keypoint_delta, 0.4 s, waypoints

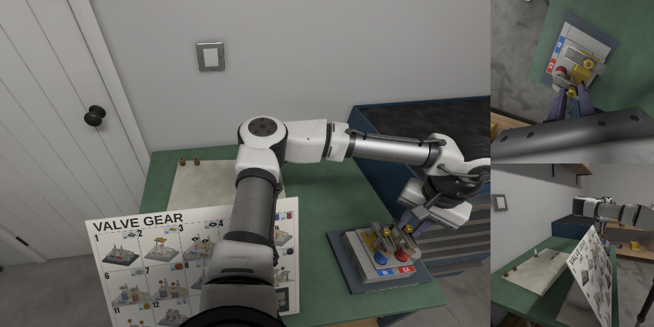R 391 500 293, 0 100 0, -74 0 68, 22. Base. Camera 658, 0 70 71, 100 0 0

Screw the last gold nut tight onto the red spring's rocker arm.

R500500500511500534489500466 B500500500
